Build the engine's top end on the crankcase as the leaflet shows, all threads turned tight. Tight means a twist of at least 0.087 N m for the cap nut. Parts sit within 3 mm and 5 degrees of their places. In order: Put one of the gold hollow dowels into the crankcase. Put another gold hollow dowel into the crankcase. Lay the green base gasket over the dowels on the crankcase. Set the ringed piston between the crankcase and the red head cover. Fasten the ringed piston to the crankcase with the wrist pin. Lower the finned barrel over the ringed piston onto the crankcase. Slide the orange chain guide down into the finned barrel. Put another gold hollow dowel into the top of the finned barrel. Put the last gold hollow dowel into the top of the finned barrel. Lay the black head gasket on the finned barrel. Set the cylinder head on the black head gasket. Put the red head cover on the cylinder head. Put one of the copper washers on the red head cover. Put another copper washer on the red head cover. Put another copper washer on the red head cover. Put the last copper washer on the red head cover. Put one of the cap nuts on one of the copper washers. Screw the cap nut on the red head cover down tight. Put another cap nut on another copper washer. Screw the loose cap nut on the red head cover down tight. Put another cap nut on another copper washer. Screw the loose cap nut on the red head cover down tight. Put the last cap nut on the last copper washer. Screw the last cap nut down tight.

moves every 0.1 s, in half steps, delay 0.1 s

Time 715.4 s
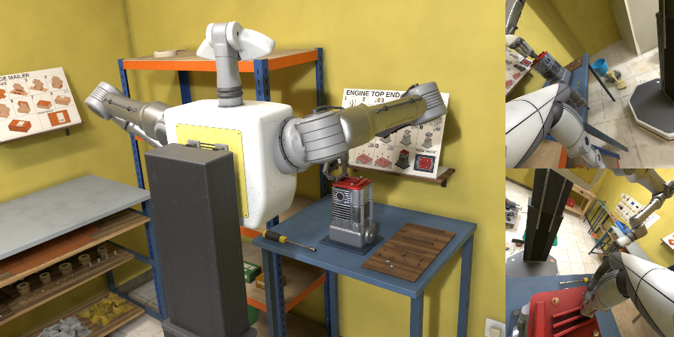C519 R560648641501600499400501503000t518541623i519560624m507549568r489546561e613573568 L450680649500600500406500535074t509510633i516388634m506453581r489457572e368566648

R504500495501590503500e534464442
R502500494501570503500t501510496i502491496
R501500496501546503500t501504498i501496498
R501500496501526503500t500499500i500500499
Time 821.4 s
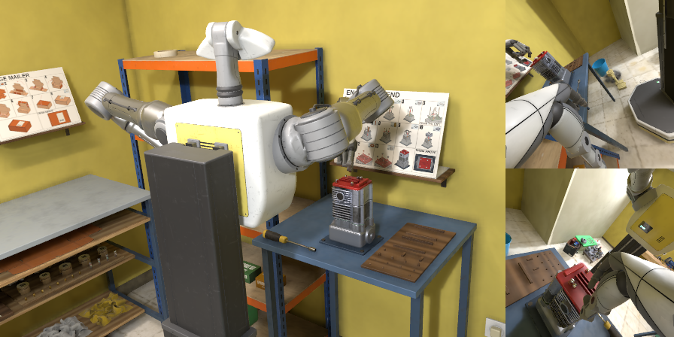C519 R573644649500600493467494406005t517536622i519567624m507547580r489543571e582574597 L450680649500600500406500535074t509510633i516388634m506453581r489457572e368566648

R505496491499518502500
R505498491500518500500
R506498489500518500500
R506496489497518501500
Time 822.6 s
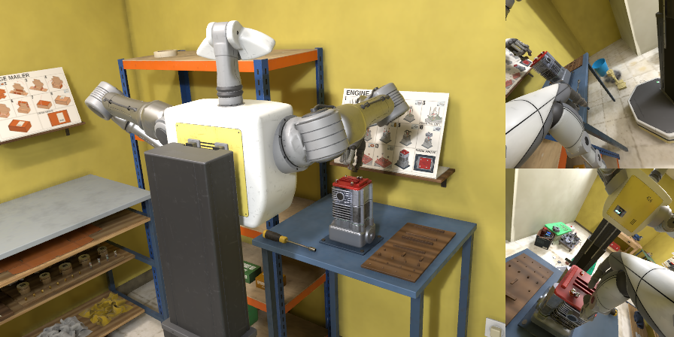C519 R577643647497600491436491424005t517536622i519567624m507547580r489543571e590576591 L450680649500600500406500535074t509510633i516388634m506453581r489457572e368566648

R499498496502502501500
R501498496
hold
hold
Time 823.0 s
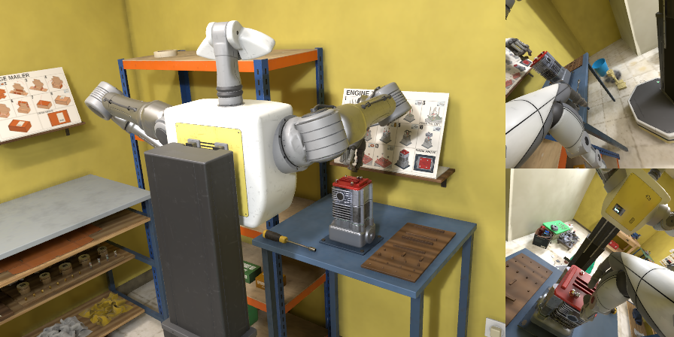C519 R577643647496600492435492424005t517536622i519567624m507547580r489543571e591576591 L450680649500600500406500535074t509510633i516388634m506453581r489457572e368566648

R507510492500498500500
R513520487
R510522489500498500500
R505518491
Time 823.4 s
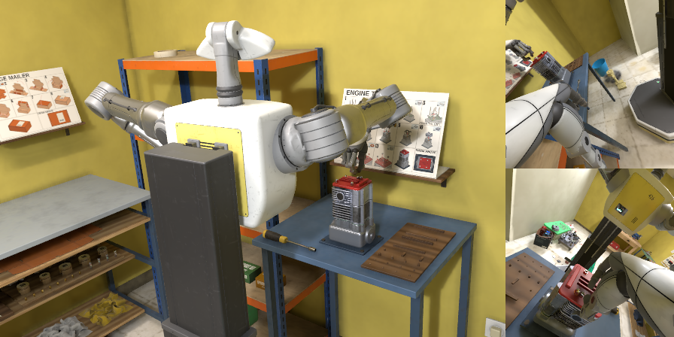C519 R579646646496600492436491424005t517536622i519567624m507547580r489543571e591578591 L450680649500600500406500535074t509510633i516388634m506453581r489457572e368566648

R501514492
R498512493
hold
hold
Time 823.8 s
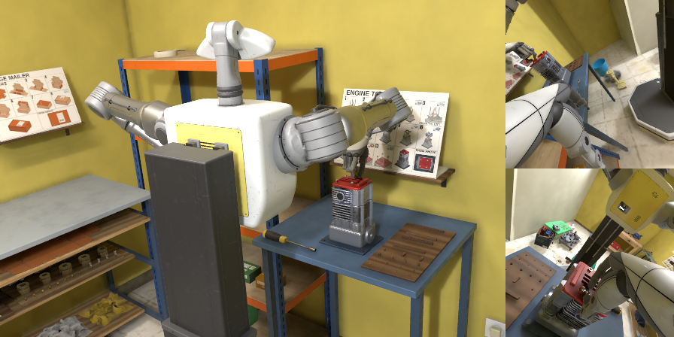C519 R579649645496600492436491424004t517536622i519566623m507547580r489543571e591580590 L450680649500600500406500535074t509510633i516388634m506453581r489457572e368566648

Rt500502500
Rt501505500i500496500
Rt501505500
Rt501505500i500496500
Rt501505500i500496500
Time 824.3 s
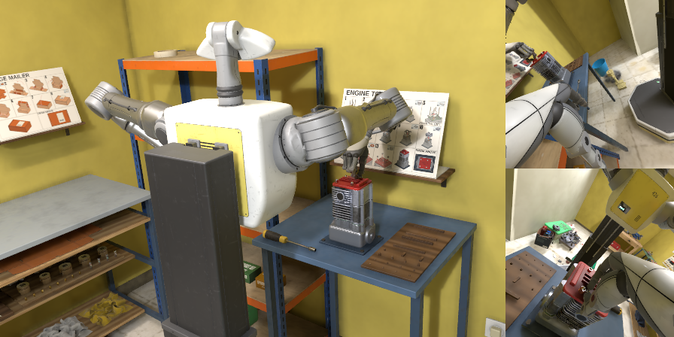C519 R579649645497600492436491424000t518541623i519563624m507547580r489543571e591580590 L450680649500600500406500535074t509510633i516388634m506453581r489457572e368566648

Rt501505500i500496500
Rt500501499i500500499
Rt501504498i501496498r500500499
Rt500505497i501495497m500500497r500500497
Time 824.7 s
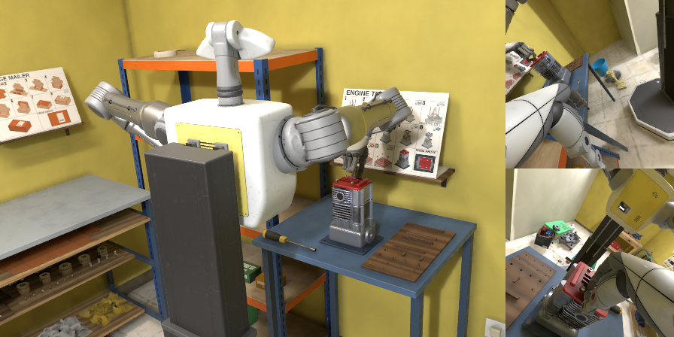C519 R579649645497600492436491424000t518543622i519563623m507547580r489543571e591579590 L450680649500600500406500535074t509510633i516388634m506453581r489457572e368566648

hold
Rm500500496r500500497
Rt501506498i501494498m500500497r500500497
Rt501507497i501493497m500500497r500500497
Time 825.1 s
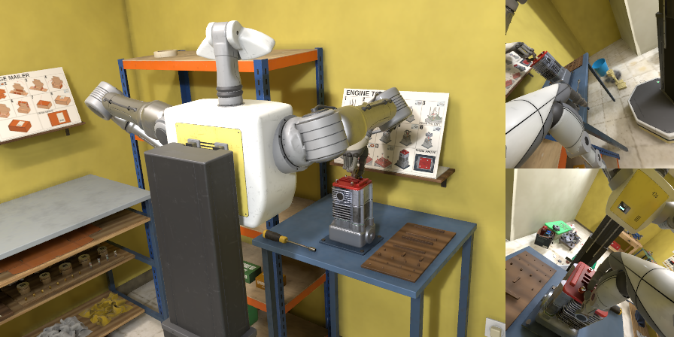C519 R579649645497600492436491424000t518543622i519562623m507547575r489543568e591579590 L450680649500600500406500535074t509510633i516388634m506453581r489457572e368566648

Rt500508497i501492497m500500497r500500497
R499492496
R499484496t501508497m500500497r500501497
R496482499500496500500
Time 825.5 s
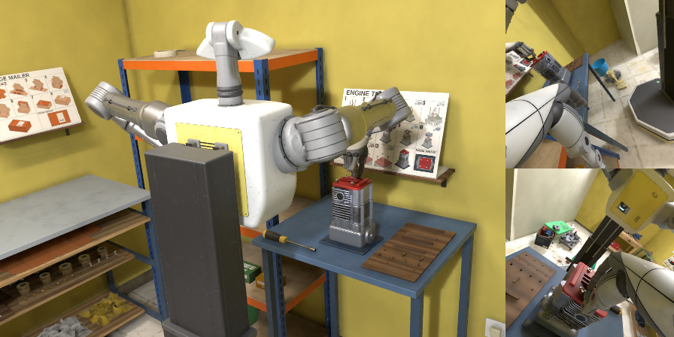C519 R578648645497600492436491423000t518543623i519562624m507547572r489543564e592578590 L450680649500600500406500535074t509510633i516388634m506453581r489457572e368566648

R494484500500494500500t501506498i501495498m500500497r500501497
R494492500500492500500t500504498i500497498m500501498r500501499
R494496500500488500500t500504498m500501500
R496498499500488500500t500503499i500497499r500501501
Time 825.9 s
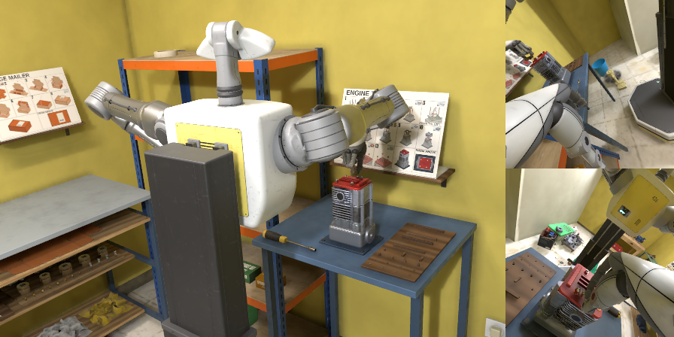C519 R577646646497600491442491419000t519546621i519560623m507548569r489545562e589578592 L450680649500600500406500535074t509510633i516388634m506453581r489457572e368566648

R497498497500488500500t500503499i500497499m500500502
R497498497500488500500t500504499i501496499m500500501
Rt500504498i501496498m500500499r500501499
Rt500505498i501495498m500501498
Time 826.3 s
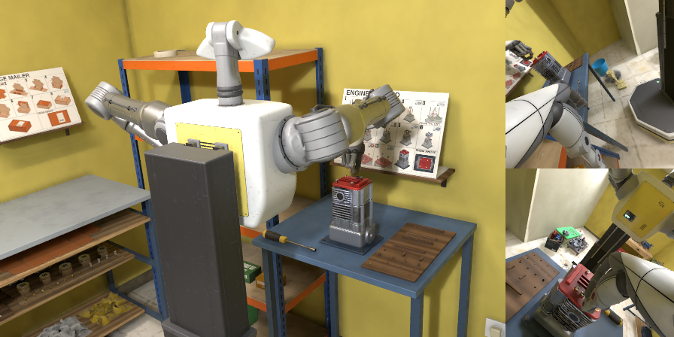C519 R577646647498600491448491415000t519547621i520559623m507548571r489546563e587578594 L450680649500600500406500535074t509510633i516388634m506453581r489457572e368566648

Rt500505498i501494498m500500498r500501498
Rt500503499i500496498m500500501r500499500
Rt499497500i500501500m500500502r500498505
Rt498490501i499506501m500499508r500499506
Rt498489501i499507501m500499505r500499506
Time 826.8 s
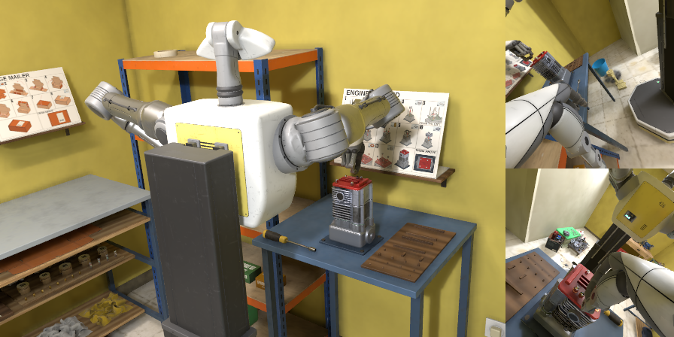C519 R577646647498600491448491415000t519543621i519560623m507548572r489545565e587578594 L450680649500600500406500535074t509510633i516388634m506453581r489457572e368566648

Rt499492501r500499506
Rm500500502
Rm500500502
Rm500500502
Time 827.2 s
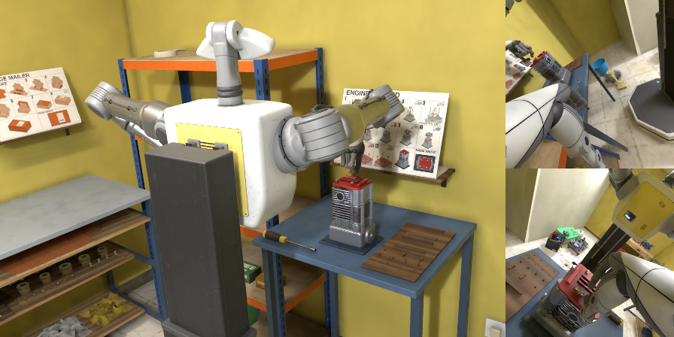C519 R577646647498600491448491415005t517536622i518566624m507547576r489544571e587578594 L450680649500600500406500535074t509510633i516388634m506453581r489457572e368566648

R501498496500502500500m500500502
R504500495500506500500m500500502
R504500495502508501500m500500502
R504500495502508501500m500500502
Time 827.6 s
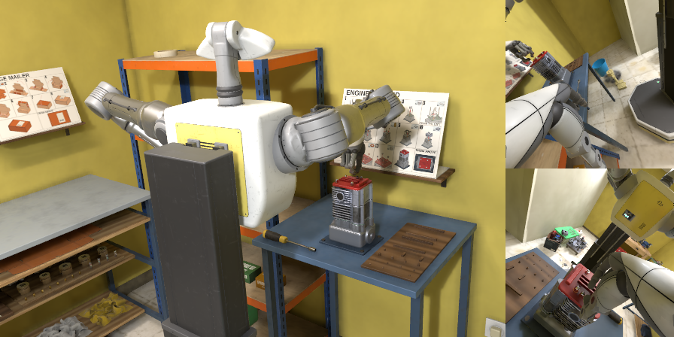C519 R577646647497600491445491417005t517536622i518566624m507547579r489544571e588578593 L450680649500600500406500535074t509510633i516388634m506453581r489457572e368566648

R504502495500508500500
R504502495500506500500
R501506496502504501500
R499510496
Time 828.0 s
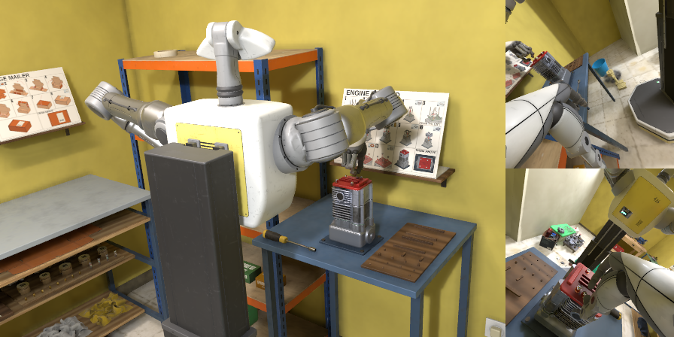C519 R578647647497600492441491420005t517536622i518566624m507547580r489544571e589579592 L450680649500600500406500535074t509510633i516388634m506453581r489457572e368566648

R500512494
R500510494
R498506493
hold
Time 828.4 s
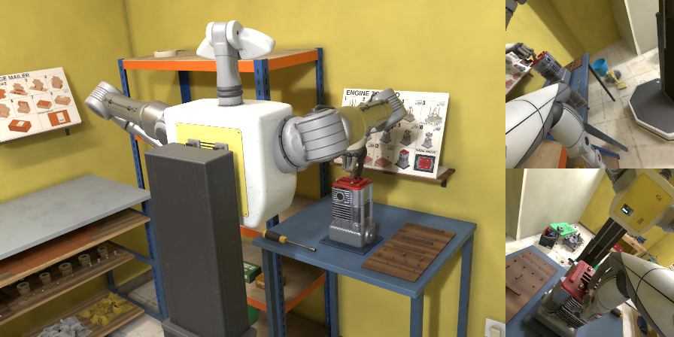C519 R578650646496600492441491420004t517536622i519566624m507547580r489544571e589580592 L450680649500600500406500535074t509510633i516388634m506453581r489457572e368566648

hold
Rt500501500
R501498496t501504500i500497500
Rt501505500i500496500
Rt501505500
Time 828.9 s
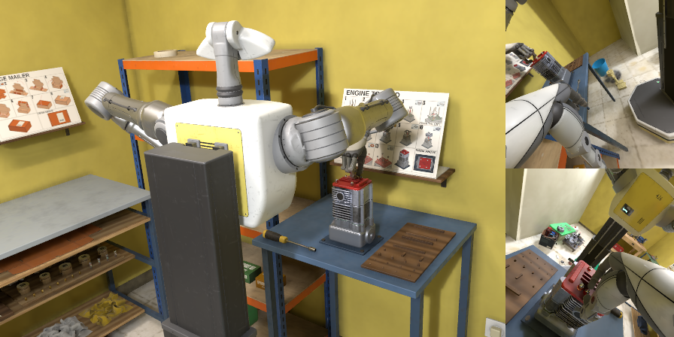C519 R578650646497600492441491420002t518538622i519564624m507547580r489544571e589580592 L450680649500600500406500535074t509510633i516388634m506453581r489457572e368566648

Rt501505500i501496500
Rt501505500i501496500
Rt500502499i500498499
Rt500504497i500496497m500500497r500500497
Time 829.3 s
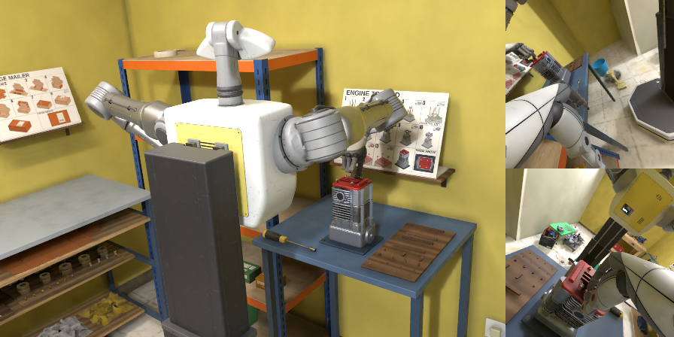C519 R578649647497600492441491420000t518542623i519562624m507547580r489544571e589580592 L450680649500600500406500535074t509510633i516388634m506453581r489457572e368566648

hold
R500500494t501506498i501495498m500500496r500500497
Rm500500497r500500497
Rt500507499i501494498m500500497r500500497
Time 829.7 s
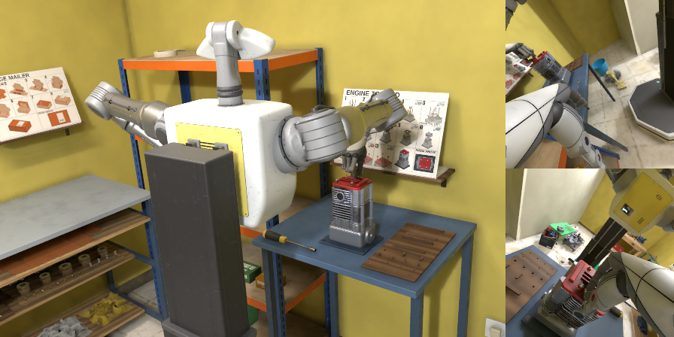C519 R578649646497600492441491420000t518542622i519561623m507547576r489544568e589580592 L450680649500600500406500535074t509510633i516388634m506453581r489457572e368566648

Rt500507498i501493497m500500497r500500497
Rt500508498i501492497m500500497r500500497
Rt501507497m500500497r500501497
Rt501507497m500500497r500501497
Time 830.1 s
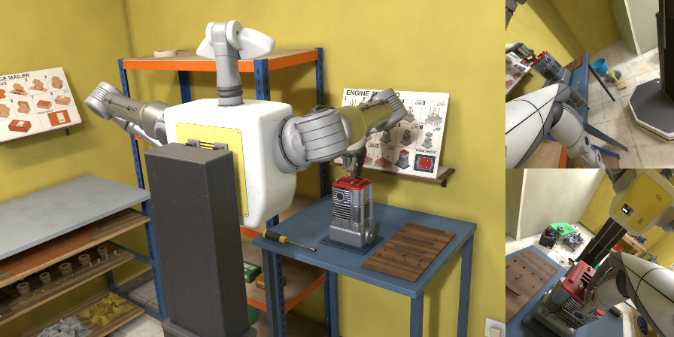C519 R578649646497600492441492420000t518543622i519561624m507547572r489544564e589580592 L450680649500600500406500535074t509510633i516388634m506453581r489457572e368566648

R499500496
R499498496t501507497m500501497r500501498
R499496496
R499494496
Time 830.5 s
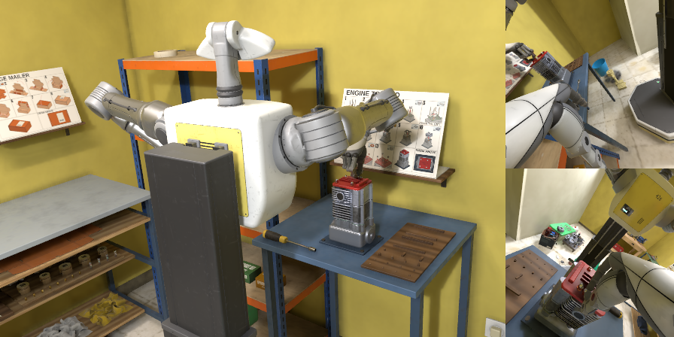C519 R578649646497600492441491420000t518543622i519561624m507547569r489545561e589580592 L450680649500600500406500535074t509510633i516388634m506453581r489457572e368566648

R499492496t501507497m500501499r499501499
hold
R500496494
hold
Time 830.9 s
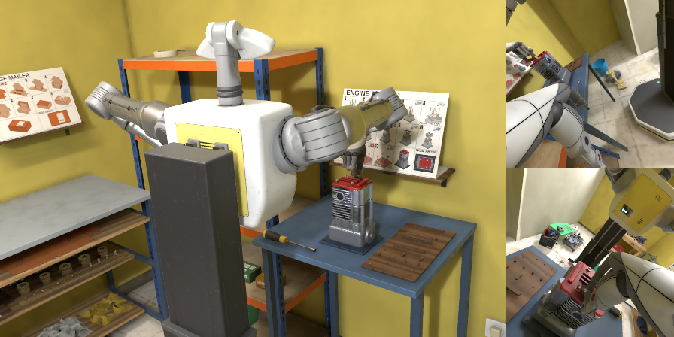C519 R577648646497600492441492420000t518543622i519561624m507549568r489546560e589579592 L450680649500600500406500535074t509510633i516388634m506453581r489457572e368566648

hold
R499496497500494500500
R496494501498486499500
R491492501498478499500
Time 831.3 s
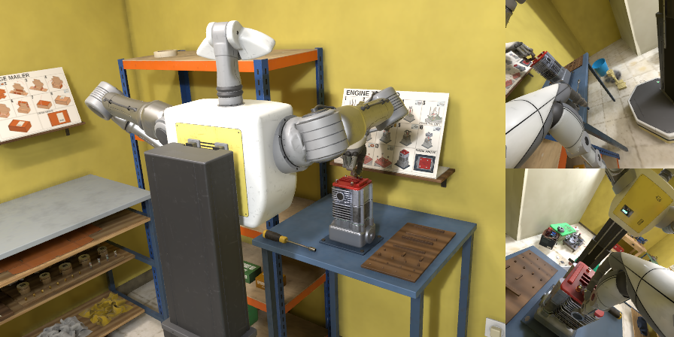C519 R578648646497600492442491419000t518543622i519561624m507549568r488546560e589579592 L450680649500600500406500535074t509510633i516388634m506453581r489457572e368566648

R489492503500470500500
R486492504502466501500
R487492502501464498500
R487494502501464498500
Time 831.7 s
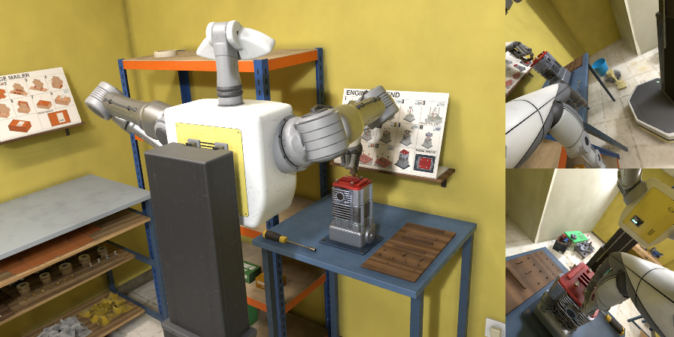C519 R575647648498600491464491407000t518543622i519561624m507549568r488546560e581577597 L450680649500600500406500535074t509510633i516388634m506453581r489457572e368566648

R486494504500464500500
R487496502500464500500
R487498502501464498500
R487498502501462498500
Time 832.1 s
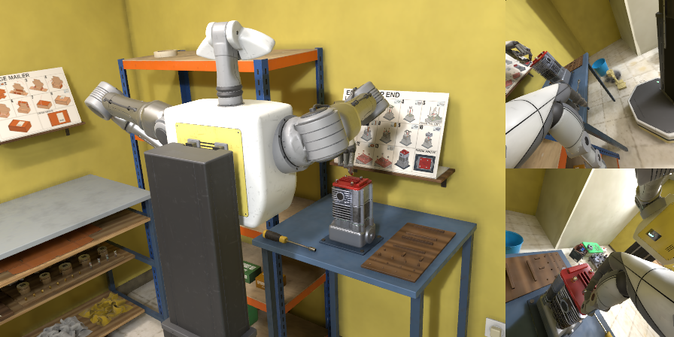C519 R572646650501600491490491401000t518543622i519561624m507549568r488546560e576574600 L450680649500600500406500535074t509510633i516388634m506453581r489457572e368566648

R489498503500462500500
R489496503500466500500
R489498503500468500500
R491500501500472500500
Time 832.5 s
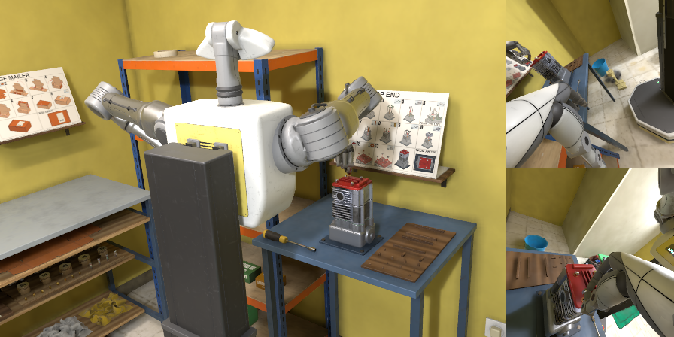C519 R570646651504600492518491402000t518543622i519561624m507549568r488546560e572571602 L450680649500600500406500535074t509510633i516388634m506453581r489457572e368566648

R494500500501478498500t500507498i501492496
R497500497501486498500
R497498497500494500500
Rt500507497
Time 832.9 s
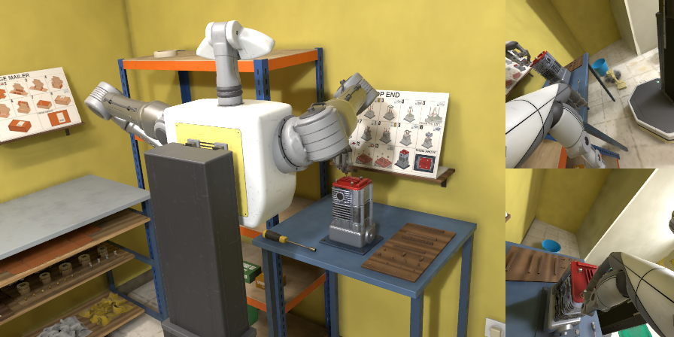C519 R568646652505600492532491406000t518542623i519560624m507549568r488546560e570569603 L450680649500600500406500535074t509510633i516388634m506453581r489457572e368566648

Rt500508497
hold
hold
R500498494502498501500
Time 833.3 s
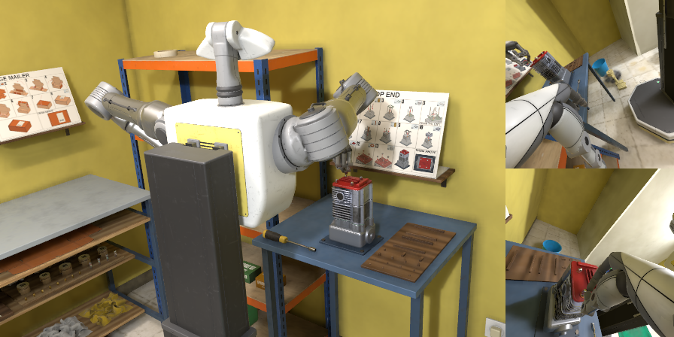C519 R568646652505600492532491406000t518543623i519560624m507549568r488546560e570569603 L450680649500600500406500535074t509510633i516388634m506453581r489457572e368566648

R498500493
Rt500507497
Rt500507497
R499500497t500508497
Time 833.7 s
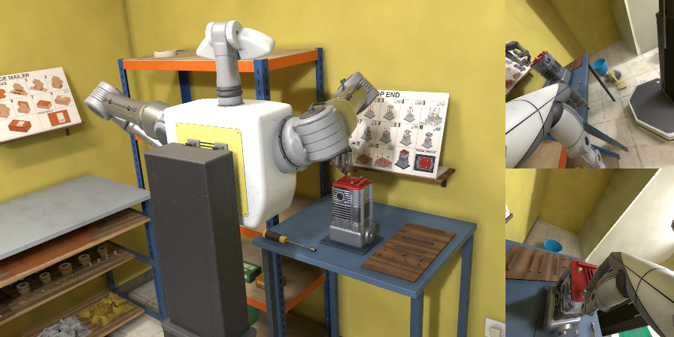C519 R568647652505600493533492406000t518542623i519560624m507549568r488546560e571568602 L450680649500600500406500535074t509510633i516388634m506453581r489457572e368566648

R499502496t500508497
R501502496t500508497
R501502496t500508497
R501500496500508500500t500507497i502492495
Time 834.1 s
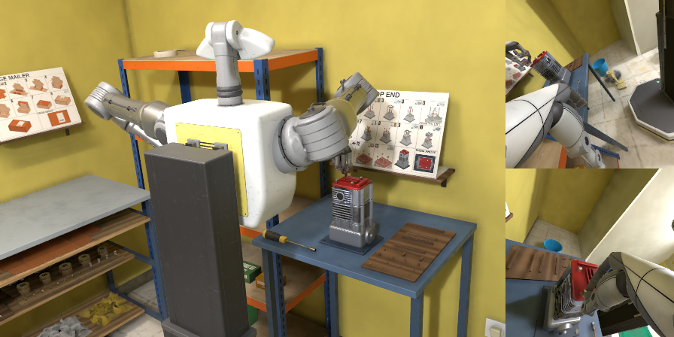C519 R568647652505600493533492406000t518543623i519561624m507549568r488546560e570569603 L450680649500600500406500535074t509510633i516388634m506453581r489457572e368566648

R501500498500518500500
R501500498500522500500
R501500498502524501500t500506497
R503500499502530501500t500507497
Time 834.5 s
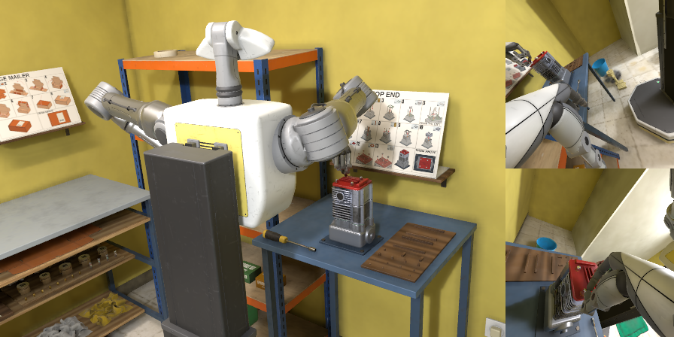C519 R568648652504600492520491402000t518543622i519561624m507549568r488546560e570573603 L450680649500600500406500535074t509510633i516388634m506453581r489457572e368566648

R503500499500538500500t500506498
R503500499500548500500t500506498
R504500499500558500500t500506497
R504500499500562500500
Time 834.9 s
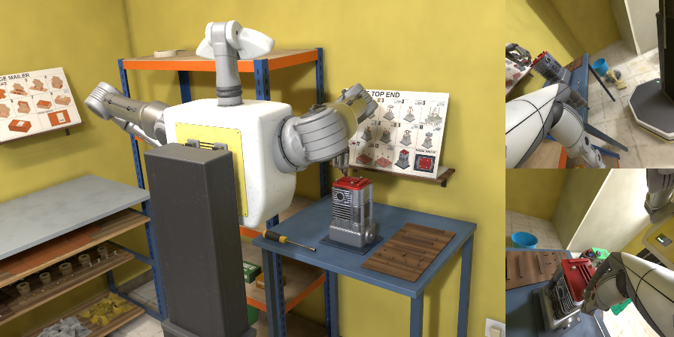C519 R568648653501600491488492401000t518543622i519561624m507549568r488546560e571580602 L450680649500600500406500535074t509510633i516388634m506453581r489457572e368566648

R504500499500562500500
R505500497502564501500e530518485
R505500497502564501500
R508500496500564500500
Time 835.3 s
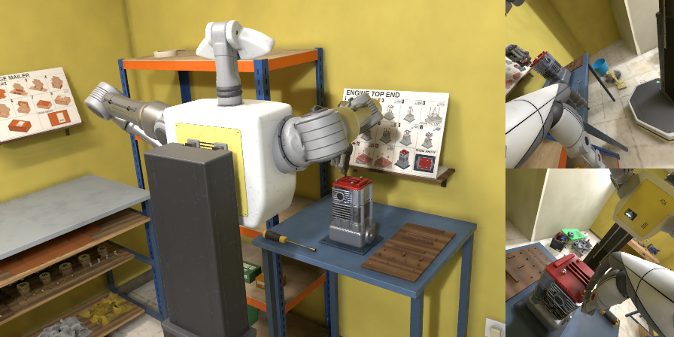C519 R568648654498600492444492418000t519543622i519562624m507549568r488546560e578584599 L450680649500600500406500535074t509510633i516388634m506453581r489457572e368566649

R508500496500564500500
R508500496502564501500
R508500494502564501500e571490450
R506500494501564503500
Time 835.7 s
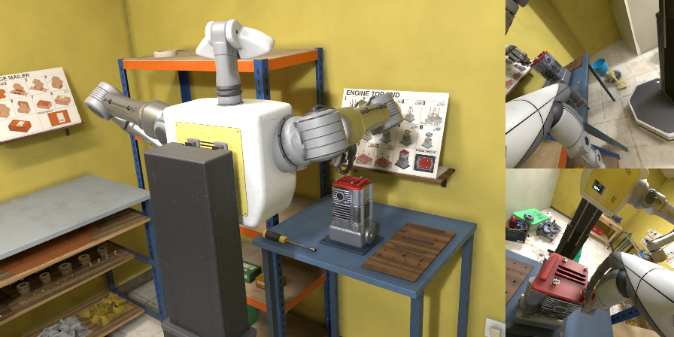C519 R569648654495600494412492453000t519543622i519562624m507549568r488546560e593582589 L450680649500600500406500535074t509510633i516388634m506453581r489457572e368566648

R506500494501564503500
R506500494502564501500
R507500492502564501500
R507498492501564503500
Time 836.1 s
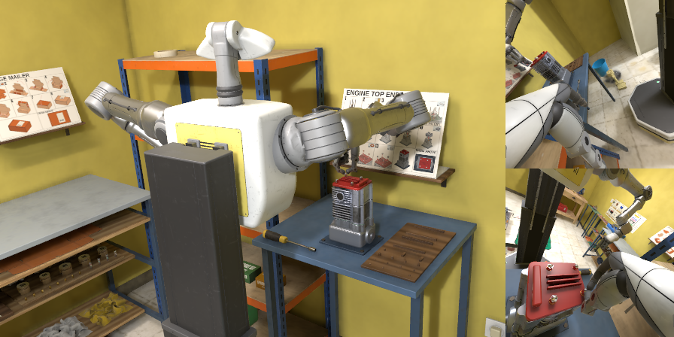C519 R570648654493600497400493499000t518543622i519561623m507549568r488546560e607579575 L450680649500600500406500535074t509510633i516388634m506453581r489457572e368566648

R507500492501564503500
R505500491501564503500
R506498489502564501500
R504498489502562501500
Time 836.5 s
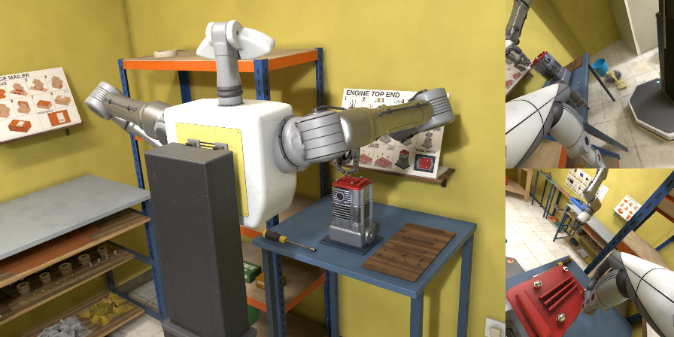C519 R571648654492600501411492546000t518543622i519561623m507549568r488546560e616575562 L450680649500600500406500535074t509510633i516388634m506453581r489457572e368566648

R503500490501562503500
R503498490501552503500
R501498490500540500500
R501498492500522500500t500506498
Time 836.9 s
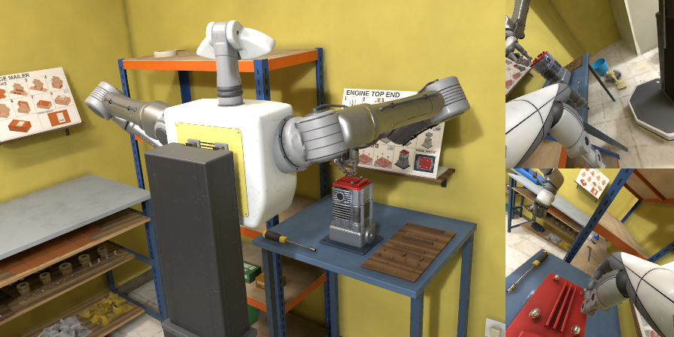C519 R572648653493600505438492578000t519544622i519562624m507549568r488546560e618565557 L450680649500600500406500535074t509510633i516388634m506453581r489457572e368566648

Rt500506498
R500496494500502500500t500506498
R500494494t500505498
R500492494
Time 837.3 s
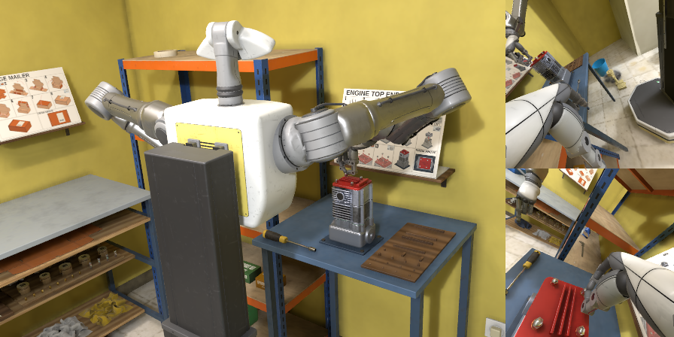C519 R572648653494600505444492582000t519544622i519562624m507549568r488546560e618564557 L451680649500600500406500535074t509510633i516388634m506453581r489457572e368566648

hold
Rt500505498i501490495
Rt500505498
R499498496t500505498
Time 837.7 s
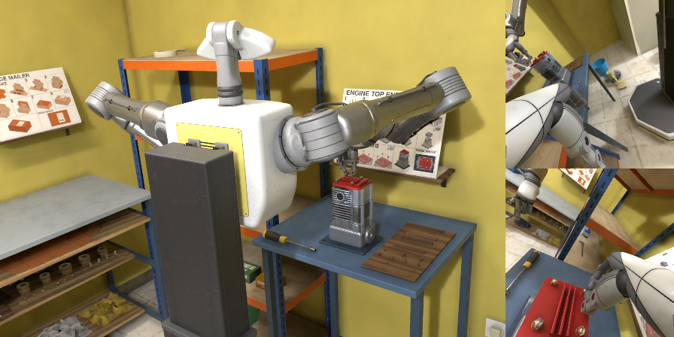C519 R572648653494600505443492582000t519544622i519562624m507549568r488546560e618563557 L450680649500600500406500535074t509510633i516388634m506453581r489457572e368566648

Rt500505498i502490495
Rt500505498
Rt500505498
Rt500505498
Rt500505498
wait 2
Rt500505498i502491495
Rt500502499i501495498
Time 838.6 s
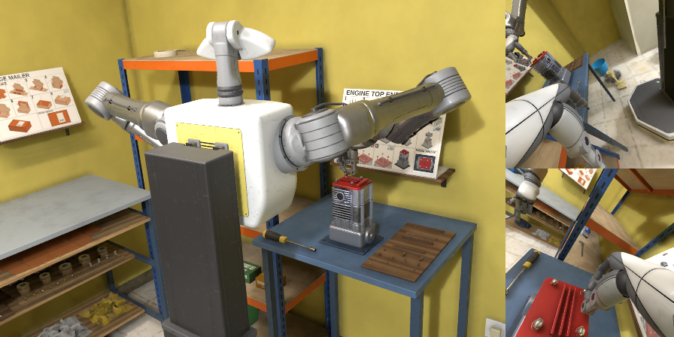C519 R572648653494600505443492582000t519544622i519561624m507549568r488546560e618564557 L450680649500600500406500535074t509510633i516388634m506453581r489457572e368566648

Rt500499500i500501500
hold
Rt500499500
R501498498t500498500i500502500
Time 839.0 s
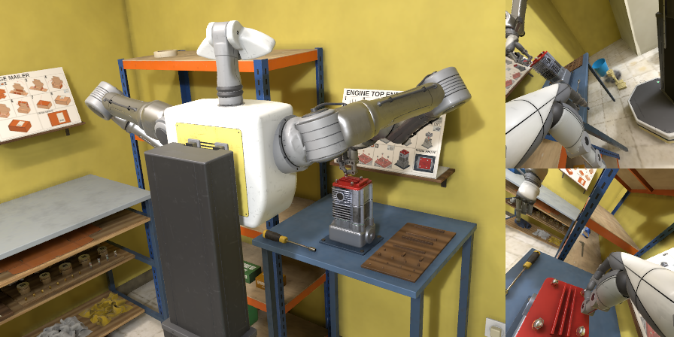C519 R572648653494600505443492582000t518543622i519562624m507549568r488546560e618564557 L450680649500600500406500535074t509510633i516388634m506453581r489457572e368566648

Rt500498500
Rt499493500i499505500m500499503r500499503
Ri499503500m500498507r501498506
Rm500498508r501497507
Rm499499508r501498507
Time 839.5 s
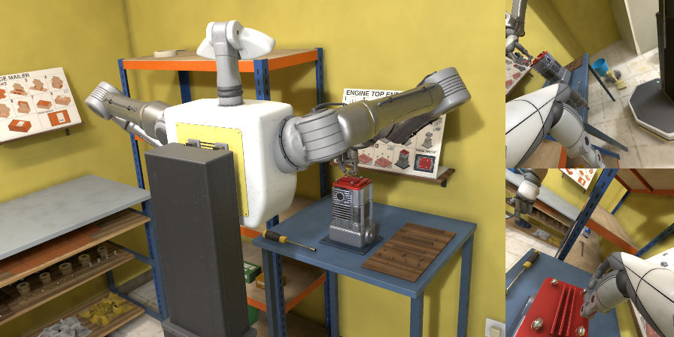C519 R572648653494600505443492582004t517537622i518567624m507547572r489545564e618564557 L450680649500600500406500535074t509510633i516388634m506453581r489457572e368566648

R499496496499500497500m499500506r500499505
R497496495497500497500m500500502
R496496494496500494500m500501502r500500502
R496498494496500494500
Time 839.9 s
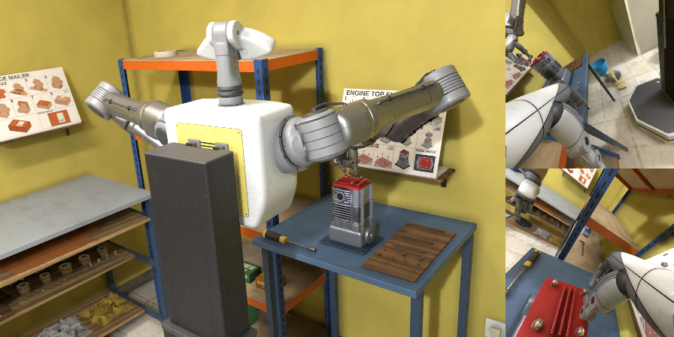C519 R571647653495600503443494582005t517536622i518567624m507546578r489543570e617561559 L451680649500600500406500535074t509510633i516388634m506453581r489457572e368566648

R495496496496500494500
R495498496494500494500
R497496497497484495500m500500501
R499498497499458497500
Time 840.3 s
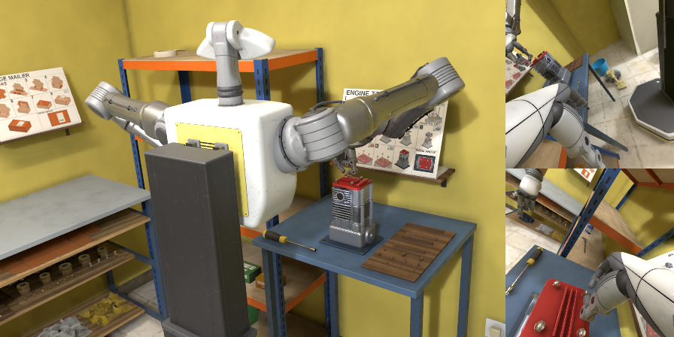C519 R570647652500600500442500581005t517536622i518567624m507547579r490543571e615558562 L450680649500600500406500535074t509510633i516388634m506453581r489457572e368566648

R501500496498430499500
R501502498500410500500
R498502499499400502500
R496500499499396502500
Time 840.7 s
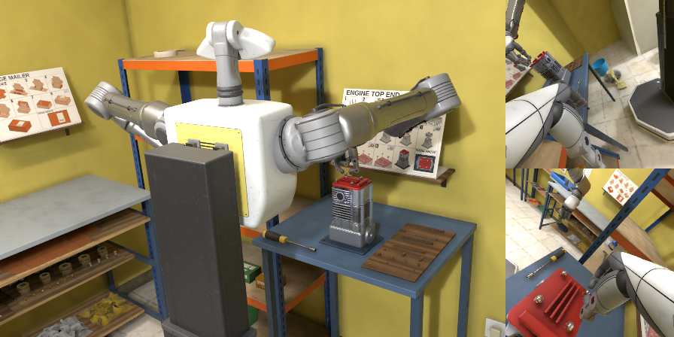C519 R571647652501600500407501537005t517535622i518567624m507547580r490543571e612573569 L451680649500600500406499535074t509510633i516388634m506453581r489457572e368566648

R496498499500394500500
R497498497499394497500
R497498497499396497500
R497498497499396497500
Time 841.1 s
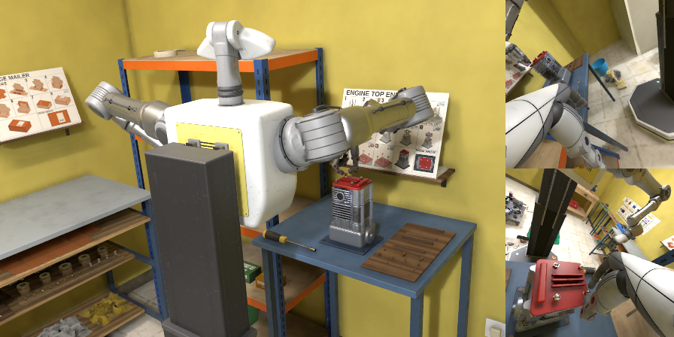C519 R570648653500600501409500460005t517535622i518567624m507547580r490543571e597578586 L450680649500600500406500535074t509510633i516388634m506453581r489457572e368566648

R497498495499396497500
R497498495497396495500
R497498495499396496500
R497496495499396496500
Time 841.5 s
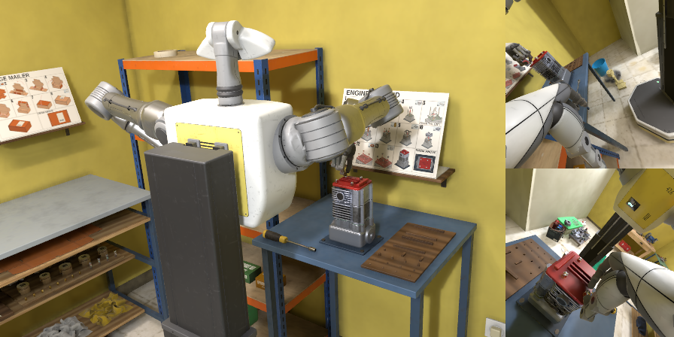C519 R569648653499600501464501407005t517535622i518567624m507547580r490543571e582575597 L450680649500600500406500535074t509510633i516388634m506453581r489457572e368566648

R500496494499396496500e457456524
R502498494499394497500
R502498494499394497500
R502498494501396498500
